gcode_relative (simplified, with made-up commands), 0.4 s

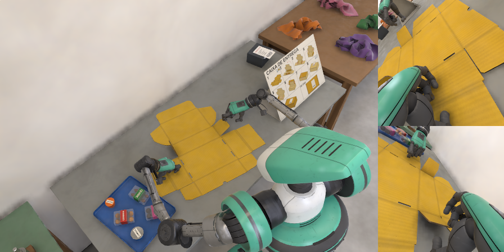R 626 -110 60, 9 31 -95, 29 90 32, 29, tips 16 17 107, 16 78 108, 6 44 74, -10 40 66, -21 39 59. L 524 297 -1, 1 1 -100, -12 99 1, 30, tips 16 -16 107, 16 -78 107, 6 -44 75, -10 -40 66, -22 -39 60. Base. Camera -263 486 1378, 58 -23 -78, -46 -89 -7

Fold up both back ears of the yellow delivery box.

T1 G91 G1 X16.6 Y36.3 Z-22.8 A3.3 B-0.7 C-1.2 S28.9
T2 G91 G1 X0.0 Y0.0 Z0.0 A0.0 B0.0 C0.0 S29.2
